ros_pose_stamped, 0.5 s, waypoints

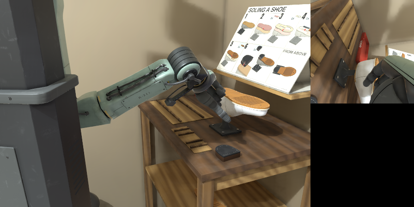R 315 -415 933, 16 -64 -75, 98 17 6, 62, tips 19 1 149, 19 111 150, 8 52 89, -14 48 80. Camera -494 -342 1236, 93 16 -33, 16 -99 -3
pose: {position: {x: 0.3151, y: -0.4154, z: 0.9326}, orientation: {x: 0.613, y: 0.708, z: -0.204, w: 0.287}}
gripper: {position: 0.0619}
thumb: {thumb_x: 0.0194, thumb_y: 0.0007, thumb_z: 0.1485}
index: {index_x: 0.0192, index_y: 0.1111, index_z: 0.1501}
middle: {middle_x: 0.0082, middle_y: 0.0524, middle_z: 0.0892}
ring: {ring_x: -0.0136, ring_y: 0.0484, ring_z: 0.0797}

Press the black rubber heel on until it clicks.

pose: {position: {x: 0.2902, y: -0.4296, z: 0.8495}, orientation: {x: 0.417, y: 0.786, z: -0.215, w: 0.402}}
gripper: {position: 0.0617}
thumb: {thumb_x: 0.0196, thumb_y: 0.0000, thumb_z: 0.1485}
middle: {middle_x: 0.0082, middle_y: 0.0523, middle_z: 0.0892}
ring: {ring_x: -0.0136, ring_y: 0.0482, ring_z: 0.0792}
